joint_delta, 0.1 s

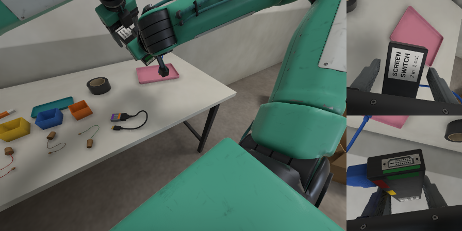R joints -24 137 45 130 56 -65 77, 583 -236 272, 91 -13 -38, -2 93 -37, 56. L joints 116 -8 -82 61 87 -78 -99, 648 -227 295, 49 -31 -81, 3 -93 37, 78. Torso joints 430. Camera 119 -49 421, 55 -40 -73, -59 -81 0

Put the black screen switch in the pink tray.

R500500500500499499501490 L503500503499502497499500
